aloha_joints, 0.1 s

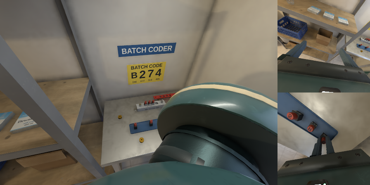R joints -49 37 57 100 58 -90 -47, 115 -610 50, 0 0 -100, 22 -98 0, 14. L joints -25 35 75 141 -77 90 -17, 283 373 352, 76 -41 -49, -47 -88 2, 110. Torso joints 506. Base. Head -49 39. Camera 86 -65 595, 51 -59 -63, -75 -66 0
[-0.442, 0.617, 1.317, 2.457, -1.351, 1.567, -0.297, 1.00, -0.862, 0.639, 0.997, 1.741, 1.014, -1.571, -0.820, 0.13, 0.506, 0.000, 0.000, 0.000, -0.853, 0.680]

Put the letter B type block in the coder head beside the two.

[-0.442, 0.616, 1.317, 2.457, -1.350, 1.567, -0.298, 1.00, -0.879, 0.646, 1.037, 1.770, 1.034, -1.608, -0.810, 0.00, 0.506, 0.000, 0.000, 0.000, -0.851, 0.680]
